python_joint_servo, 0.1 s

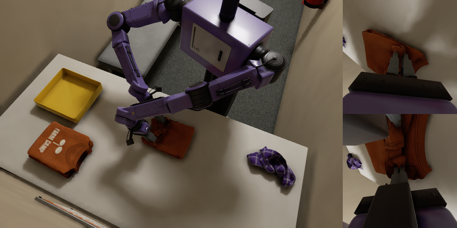R joints 67 47 80 109 -72 -46 43, 389 -22 41, -10 64 -76, 28 -72 -64, 3. L joints 84 -21 41 35 -22 -113 -71, 495 18 40, -26 48 -84, 31 -78 -54, 13. Torso joints 776. Base. Camera 765 383 1093, -36 -33 -87, -70 71 2
right.servo_j([1.166, 0.812, 1.400, 1.909, -1.253, -0.796, 0.750])
right.gripper.move(0.003)
left.servo_j([1.472, -0.361, 0.723, 0.613, -0.378, -1.980, -1.232])
left.gripper.move(0.013)
torso.move(0.776)
base.move(0.000, 0.000, 0.000)

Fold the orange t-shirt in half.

right.servo_j([1.169, 0.810, 1.397, 1.909, -1.257, -0.796, 0.754])
right.gripper.move(0.026)
left.servo_j([1.466, -0.366, 0.723, 0.599, -0.373, -1.987, -1.236])
left.gripper.move(0.024)
